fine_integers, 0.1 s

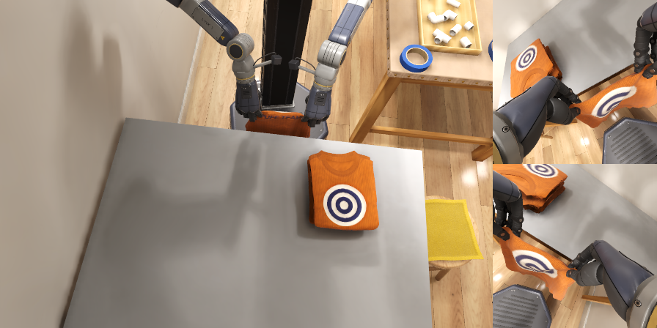R 304 -142 834, -8 22 -97, 99 -12 -11, 0, tips 19 40 125, 22 55 127, 4 54 124, -12 46 122, -28 49 109. L 334 14 832, -16 -10 -98, -97 18 14, 0, tips 12 -40 123, 22 -55 127, 1 -56 126, -12 -47 122, -28 -49 109. Base. Camera 931 -215 1890, -39 2 -92, 7 100 -1
30434,-14225,83357,-21944,-19255,-1304,0,1913,3976,12494,2225,5500,12700,391,5365,12352,-1239,4644,12186,-2762,4929,10927,33431,1429,83220,18977,-22655,-399,22,1216,-4013,12332,2193,-5517,12679,107,-5554,12572,-1226,-4719,12190,-2804,-4932,10911,0,0,0

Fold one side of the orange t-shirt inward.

30044,-16673,82704,-22022,-19153,-1314,0,2187,8497,9681,1748,2351,11084,467,4507,11925,-1243,4659,12195,-2753,4926,10927,33136,-1023,82576,18890,-22713,-413,0,2180,-8130,9779,1852,-2637,11212,474,-4181,11847,-1227,-4798,12191,-2794,-5007,10910,-1,-6,1
